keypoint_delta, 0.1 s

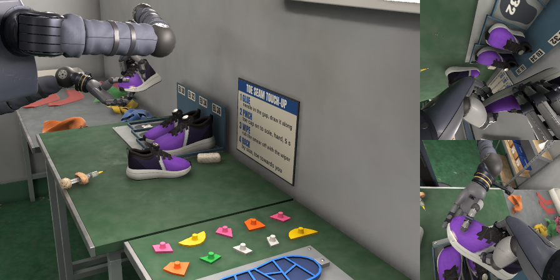R -258 376 1674, 33 94 -12, -88 35 32, 33, tips 15 20 124, 21 70 125, 4 67 126, -12 67 122, -27 77 109. L -277 392 1604, 92 -36 -14, -34 -93 13, 28, tips 14 -25 123, 21 -68 125, 4 -68 125, -13 -64 121, -27 -86 110. Base. Camera 1504, 0 34 94, 100 0 0

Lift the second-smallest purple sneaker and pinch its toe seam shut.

R500499500486505505511495496t503530491i499484495m501488496r500495499l500500500 L500500499506514499495486502t505471490i499514495m500513495r500504499l499496499 B500500500
